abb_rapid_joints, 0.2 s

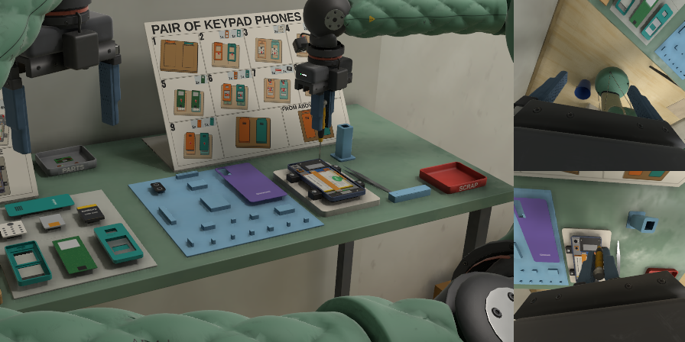R joints 120 62 -109 118 -75 91 -120, 652 -326 105, 0 -2 -100, -12 -99 2, 15. L joints 119 65 -83 120 -61 112 -118, 549 328 302, 0 0 -100, 0 -100 0, 110. Torso joints 489. Camera -111 798 604, 58 -71 -41, -77 -64 3
T_ROB_R: MoveAbsJ [120.0,62.3,-109.4,118.4,-75.3,90.8,-119.5], vmax, fine, tool0;
T_ROB_R: g_MoveTo 14.7;
T_ROB_L: MoveAbsJ [119.4,64.6,-82.6,120.0,-60.7,111.9,-118.0], vmax, fine, tool0;
T_ROB_L: g_MoveTo 110.0;
Set_torso [489.3];

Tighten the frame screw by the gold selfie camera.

T_ROB_R: MoveAbsJ [121.1,62.0,-111.2,118.2,-74.6,90.0,-91.9], vmax, fine, tool0;
T_ROB_R: g_MoveTo 0.3;
T_ROB_L: MoveAbsJ [119.5,64.5,-82.5,119.9,-60.6,111.9,-118.0], vmax, fine, tool0;
Set_torso [488.2];
